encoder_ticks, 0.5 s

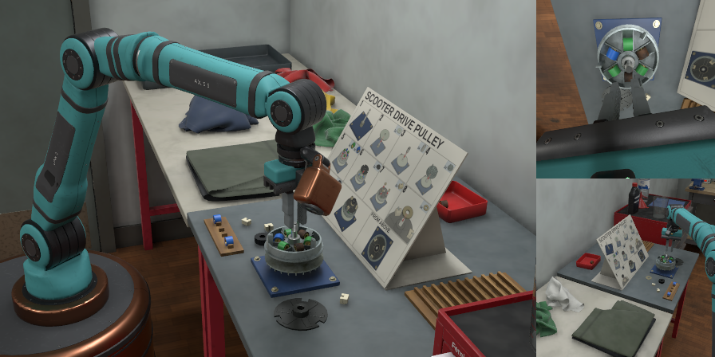R joints 28 21 73 0 86 22, 773 -386 136, 0 0 -100, 78 63 0, 18. Base. Camera 942 -1606 786, -16 89 -42, 98 17 -1
2372,2289,2878,2049,3024,2302,18,0,0,2048

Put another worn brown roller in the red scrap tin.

2372,2301,2878,2048,3011,2437,18,0,0,2048
